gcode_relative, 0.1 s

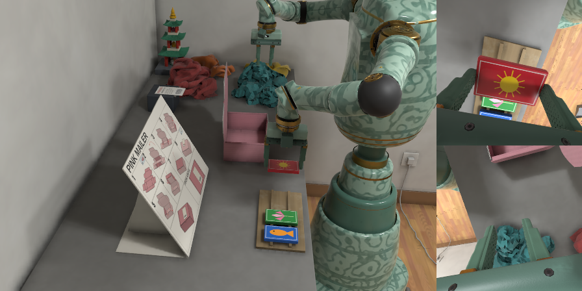R 407 -202 1041, 0 1 -100, 100 6 0, 36. L 327 340 933, 0 1 -100, -100 -1 0, 89. Base. Camera 394 1504 1659, 9 -86 -50, -99 -12 2

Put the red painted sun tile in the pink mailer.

T2 G91 G1 X9.2 Y-18.9 Z2.4 A0.0 B0.1 C0.2 S77.9
